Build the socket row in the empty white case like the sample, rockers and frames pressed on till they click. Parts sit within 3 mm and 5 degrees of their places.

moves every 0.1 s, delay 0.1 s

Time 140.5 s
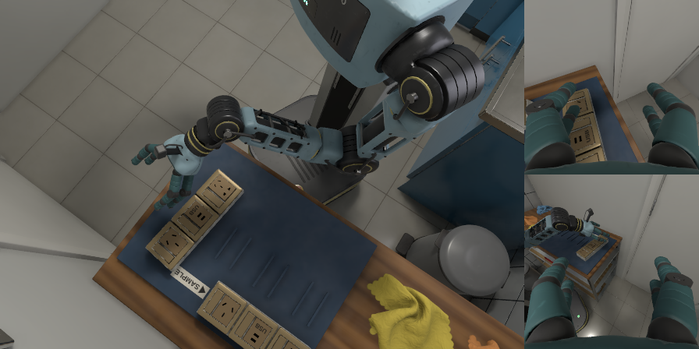C574 R437643400491548413400494507112t519434631i519566631m481566631r481434631e486676469 L443697301429557460451500587095t519556631i519445631m481444631r481555631e552696317

hold
L502500499
hold
hold
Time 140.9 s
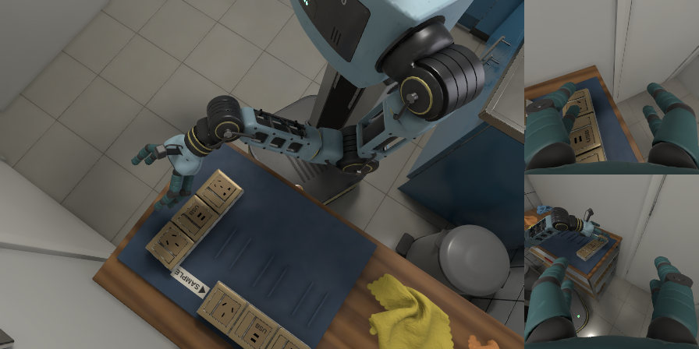C574 R437643400491548413400494507112t519434631i519566631m481566631r481434631e486676469 L443697301429557460451500587095t519556631i519445631m481444631r481555631e552696317

hold
hold
hold
hold
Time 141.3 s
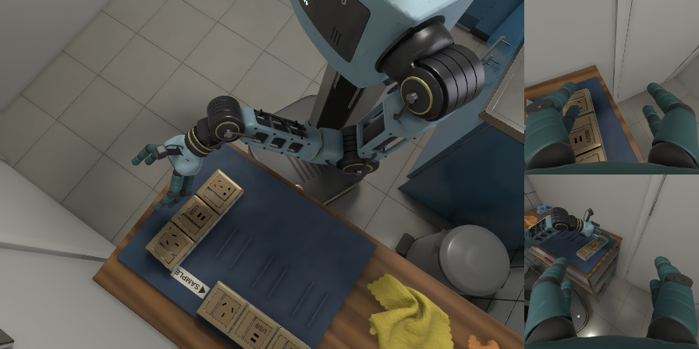C574 R437643400491548413400494507112t519434631i519566631m481566631r481434631e486676469 L443697300429557460451500587095t519556631i519445631m481444631r481555631e552696317

done
